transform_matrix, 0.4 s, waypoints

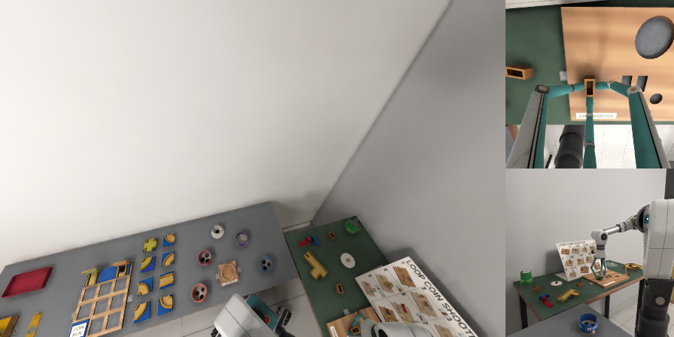R 299 -342 37, 0 -1 -100, -91 -42 0, 20, tips 0 -16 199, 14 9 199, -14 8 199. Base. Head 40 50. Camera 70 38 1067, 50 42 -76, 64 -77 -1
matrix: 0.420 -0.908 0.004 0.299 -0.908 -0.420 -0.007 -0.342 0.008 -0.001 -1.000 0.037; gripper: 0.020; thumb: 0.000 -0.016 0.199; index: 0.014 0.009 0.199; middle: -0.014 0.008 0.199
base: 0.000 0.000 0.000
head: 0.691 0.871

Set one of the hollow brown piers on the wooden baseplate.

matrix: 0.420 -0.908 0.004 0.299 -0.907 -0.420 -0.006 -0.342 0.007 -0.001 -1.000 0.029; gripper: 0.005; thumb: 0.000 -0.008 0.196; index: 0.004 0.001 0.194; middle: -0.004 0.002 0.195
